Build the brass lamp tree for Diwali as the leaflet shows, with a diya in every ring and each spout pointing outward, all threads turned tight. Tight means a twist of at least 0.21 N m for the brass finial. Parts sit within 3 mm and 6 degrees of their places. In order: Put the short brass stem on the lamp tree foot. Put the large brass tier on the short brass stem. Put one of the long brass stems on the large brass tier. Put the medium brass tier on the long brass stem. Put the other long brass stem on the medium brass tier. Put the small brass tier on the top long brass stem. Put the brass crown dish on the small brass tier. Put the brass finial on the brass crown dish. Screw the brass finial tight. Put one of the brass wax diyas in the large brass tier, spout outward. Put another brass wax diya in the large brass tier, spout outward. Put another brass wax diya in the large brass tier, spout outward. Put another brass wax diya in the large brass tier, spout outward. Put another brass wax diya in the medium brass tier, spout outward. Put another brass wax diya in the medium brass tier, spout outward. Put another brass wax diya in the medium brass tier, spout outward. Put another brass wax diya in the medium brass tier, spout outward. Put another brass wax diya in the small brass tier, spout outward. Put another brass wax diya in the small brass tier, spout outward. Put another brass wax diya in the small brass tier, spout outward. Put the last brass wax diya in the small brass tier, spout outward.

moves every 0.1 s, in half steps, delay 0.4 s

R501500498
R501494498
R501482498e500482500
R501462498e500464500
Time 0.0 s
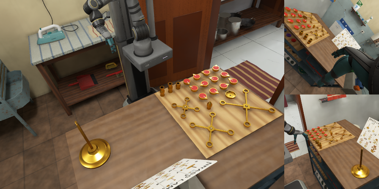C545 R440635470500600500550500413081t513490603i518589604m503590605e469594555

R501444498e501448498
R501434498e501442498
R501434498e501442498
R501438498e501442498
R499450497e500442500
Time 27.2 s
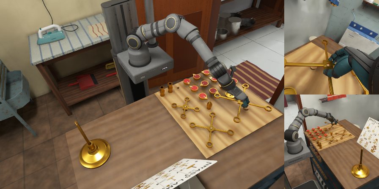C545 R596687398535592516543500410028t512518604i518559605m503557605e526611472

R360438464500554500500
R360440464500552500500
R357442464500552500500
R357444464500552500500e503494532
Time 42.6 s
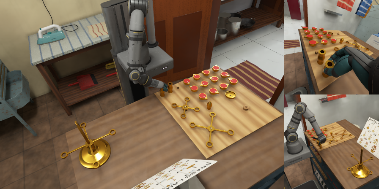C545 R505693441523587543588500453022t513522604i517556605m503556605e485585466

R476448457500516500500
R461446427500528500500
R446446405500538500500
R436446390499546502500
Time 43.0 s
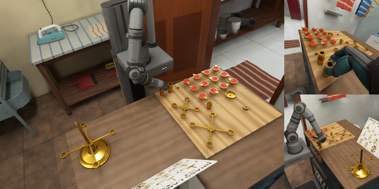C545 R505691441523587543588500453023t513522604i517556605m503556605e484584468

R432446385499550502500
R427444385499550502500
R424442390497550501500
R422438395497550501500
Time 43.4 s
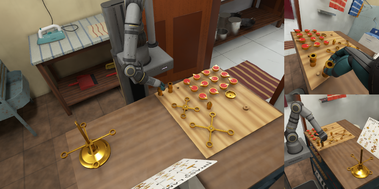C545 R500683432528587540582500443022t513522604i517556605m503556605e481582472

R418436402497550501500
R416434406499552502500
R415434410500552500500e496504491
R413432414499552502500e499504490
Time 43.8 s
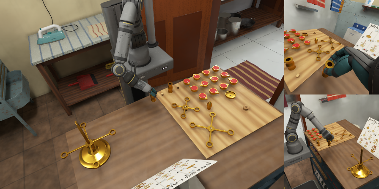C545 R490674415536588531564501423022t513522604i517556605m503556605e479582470

R411430417499550502500
R410428419499550502500
R408428422499552502500
R408428422499552502500
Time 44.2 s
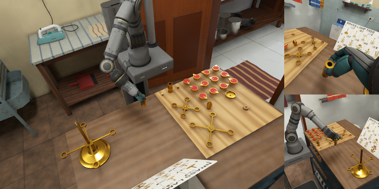C545 R477665399543588520542500409022t513522604i517556605m503556605e477582470

R409428425499552502500
R406428426499550502500t500510497
R408428427499550502500
R405430428499550502500
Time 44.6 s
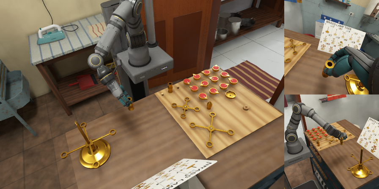C545 R464654386546588508516501401022t513522604i517556605m503556605e477584467

R404432429499552502500
R402432430499552502500
R400434434499552502500e477544448
R396440441499550502500e466550446
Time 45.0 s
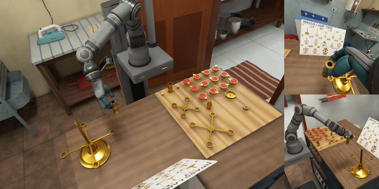C545 R449643375546589496489501401022t512522604i517556605m503556605e475586463

R395450447499548502500
R405470460499540502500
R425490471499532502500
R453502482
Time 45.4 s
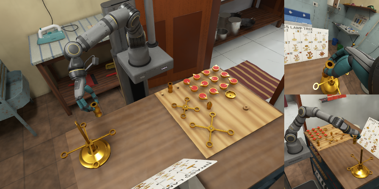C545 R434632364542589484462501407022t512522604i517556605m503556605e473591456

hold
hold
R498498499497502501500
hold
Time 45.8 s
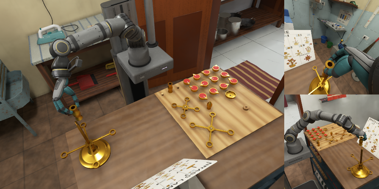C545 R420627357537589476444501417022t512522604i517556605m503556605e466599449

hold
hold
R500510500
R502522501498500499500
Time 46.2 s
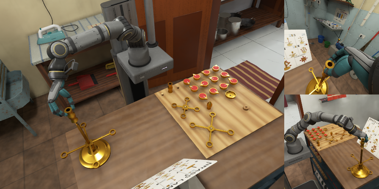C545 R416627355536589473439500421022t512522604i517556605m503556605e464601448

R502534501
R502540501
R499542502
R499542502
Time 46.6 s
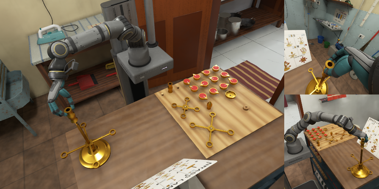C545 R415627355535589472438499421022t512522604i517556605m503556605e465600448

R500530500
hold
R502506501
hold
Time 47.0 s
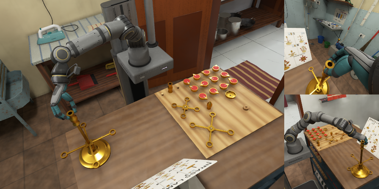C545 R416632355536589471438499421022t512522604i517556605m503556605e466600448

hold
R500498500
R500502500
R500524500
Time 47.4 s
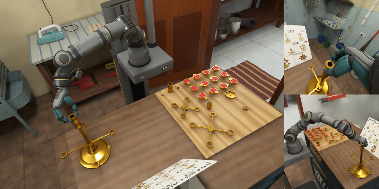C545 R416637355536589471438499421022t512522604i517556605m503556605e467600448

R500550500
R500574500e509512489
R501586498
R500592500
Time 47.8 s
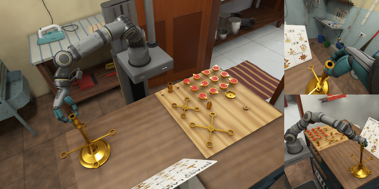C545 R416637355536589471438499421022t512522604i517556605m503556605e467600448

R500592500t502510498
R499592502
R502588501
R502576501
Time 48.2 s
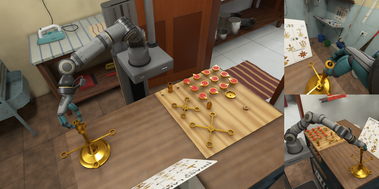C545 R416648355536589471439499421022t512522604i517556605m503556605e468601447

R502560501
R500544500
R500532500
R500520500
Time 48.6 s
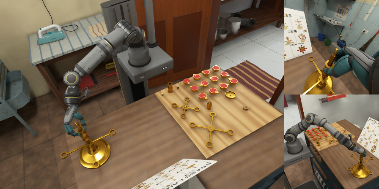C545 R415662355536589471438499421022t513522604i517556605m503556605e467604445

hold
hold
hold
hold
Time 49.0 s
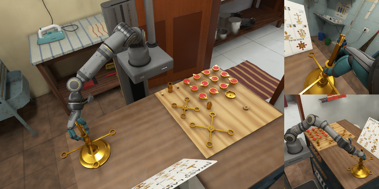C545 R416670355536589471438499421022t513522604i517556605m503556605e466606443

hold
Rt500508499i500495499m500498500
Rt500503500i500498500m500499500
R500498500t500499500i500501500m500501500
Rt500499500i500501500
Rt500498500i500502500m500502500
R499496502t500501500i500499500m500499500
R497480510t500498500i500502500m500502500
R489460524500498500500t500492500i500508500m500508500
R474446550500494500500t500491500i500510500m500510500e496468523
R466444575500488500500m500508500
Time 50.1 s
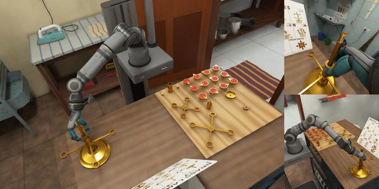C545 R415670355536589471438499421026t513520605i518558605m503558605e466606443

R489454588502478501500t500496500
R529468586502466501500
R580486566502458501500
R616504543502454501500
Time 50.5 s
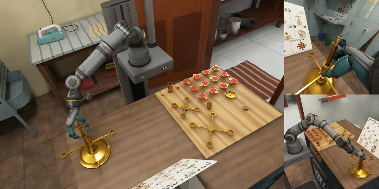C545 R415667357536589471439499421035t513516605i518563605m503563605e466603445

R637518523502454501500
R646526510503454502500e541478521
R649530502503456502500
R649530497503458502500
